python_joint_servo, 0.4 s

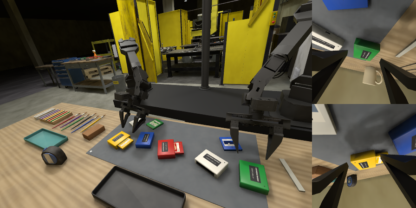R joints 48 26 94 -46 48 85, 482 -159 893, 62 -11 -78, 14 99 -3, 66. L joints 35 6 123 -56 30 85, 456 291 907, 64 5 -76, -8 100 -1, 66. Camera 830 245 1232, -74 -51 -43, -51 85 -13
right.servo_j([0.845, 0.461, 1.636, -0.810, 0.831, 1.475])
right.gripper.move(0.066)
left.servo_j([0.619, 0.110, 2.143, -0.975, 0.519, 1.484])
left.gripper.move(0.066)

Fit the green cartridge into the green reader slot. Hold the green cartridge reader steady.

right.servo_j([1.044, 0.417, 1.610, -0.784, 1.038, 1.669])
left.servo_j([0.607, 0.163, 2.154, -1.076, 0.477, 1.595])
